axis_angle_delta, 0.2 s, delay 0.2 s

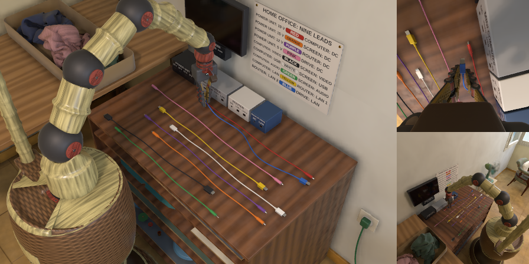R 689 85 774, 0 0 -100, 96 -27 0, 14. Base. Camera -301 -990 2063, 46 53 -71, 73 -68 -2

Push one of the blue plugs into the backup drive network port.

position: -0.1 -9.2 1.7; rotation: -0.01 0.01 -1.00 29.0; gripper: 0.4
base: 0.0 0.0 0.0
